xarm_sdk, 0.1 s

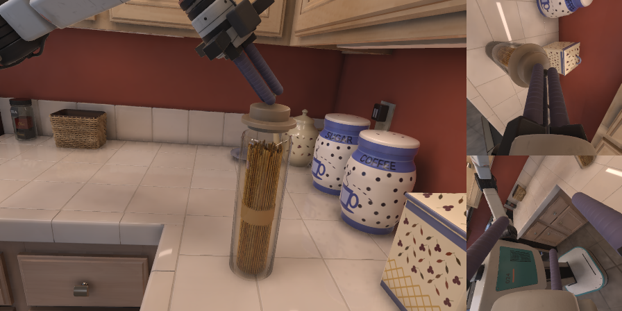R 433 -71 287, 1 94 -34, 100 -3 -5, 116. L 696 369 343, 67 9 -74, 73 10 67, 11. Camera 603 -97 402, 9 94 -34, 99 -6 8
right.set_servo_cartesian([432.7, -71.2, 287.3, -171.3, -70.0, 80.1])
right.set_gripper_position(850)
left.set_servo_cartesian([696.2, 368.8, 343.5, 137.7, 0.1, 98.0])
left.set_gripper_position(81)

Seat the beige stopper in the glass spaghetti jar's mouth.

right.set_servo_cartesian([432.7, -71.5, 287.2, -171.4, -70.0, 80.2])
left.set_servo_cartesian([696.0, 368.3, 340.8, 137.7, 0.1, 98.0])
left.set_gripper_position(2)
